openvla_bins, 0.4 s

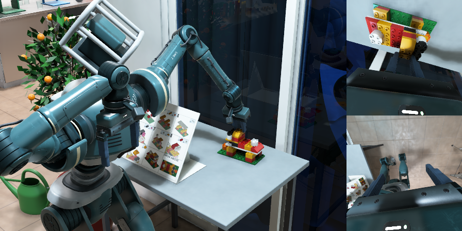R -136 93 1152, 3 91 41, -54 36 -76, 110. L 297 57 1970, 26 72 65, -79 -22 57, 30. Base. Camera 988, -3 -91 -41

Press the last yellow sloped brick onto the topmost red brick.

128 128 128 128 128 128 255 128 140 133 128 128 128 0 128 128 128
